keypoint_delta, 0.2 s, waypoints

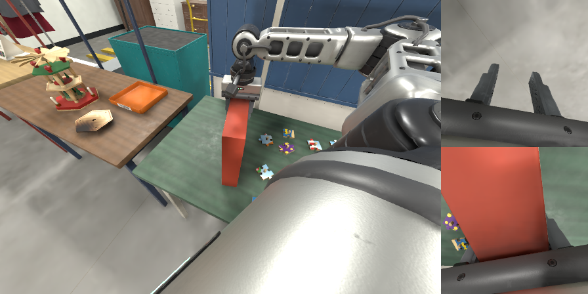R 62 322 408, 1 100 0, -98 0 18, 60. L -544 201 -49, 0 100 0, 31 0 -95, 44. Base. Head -40 51. Camera 546, 0 78 63, 100 0 0

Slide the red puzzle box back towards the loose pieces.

R501500500527499495472499506 L500500499501499500501499500 B499499500 E501500
